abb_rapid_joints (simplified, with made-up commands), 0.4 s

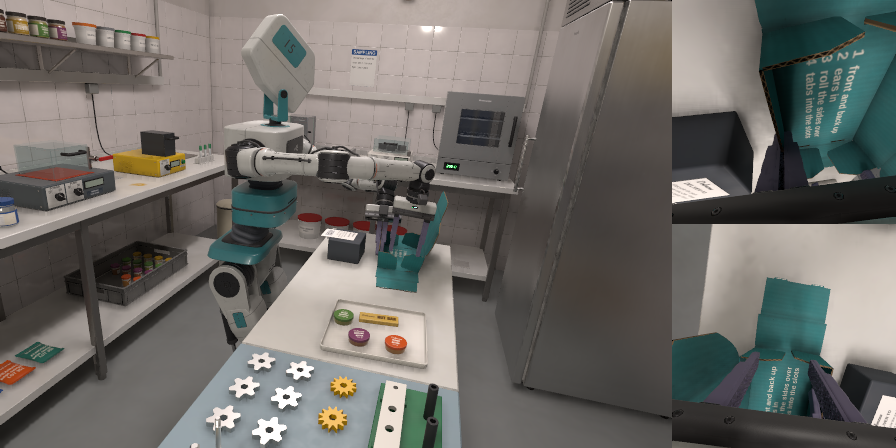R joints 96 20 -101 62 -77 88 129, 561 -145 80, -8 0 -100, -100 -3 8, 76. L joints 59 20 -64 90 -102 69 149, 478 -69 30, 3 -60 -80, 100 2 2, 3. Torso joints 385. Base. Camera 534 -1377 566, -15 93 -33, 98 19 7
T_ROB_R: MoveAbsJ [96.4,19.7,-101.3,61.8,-77.2,88.3,129.3], v10, fine, tool0;
T_ROB_R: g_MoveTo 76.0;
T_ROB_L: MoveAbsJ [58.8,20.2,-64.5,89.5,-102.4,69.0,149.0], v10, fine, tool0;
T_ROB_L: g_MoveTo 2.7;
Set_torso [385.4];
Set_base [0.0,0.0,0.0];

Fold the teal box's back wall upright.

T_ROB_R: MoveAbsJ [94.8,19.3,-101.9,61.1,-76.5,89.0,128.5], v50, fine, tool0;
T_ROB_R: g_MoveTo 76.2;
T_ROB_L: MoveAbsJ [57.4,19.6,-65.3,87.0,-102.8,68.3,148.2], v50, fine, tool0;
T_ROB_L: g_MoveTo 0.0;
Set_torso [383.4];
Set_base [0.1,0.1,0.0];
